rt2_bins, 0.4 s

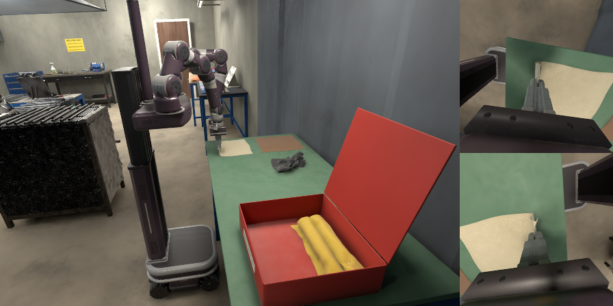R 291 66 54, -1 0 -100, -100 2 1, 3. L 295 237 55, -1 0 -100, 100 -1 -1, 3. Base. Camera 182 -1377 631, 11 91 -40, 99 -14 -4

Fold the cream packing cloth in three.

0 149 129 127 128 139 128 252 150 128 128 127 137 128 255 128 128 128
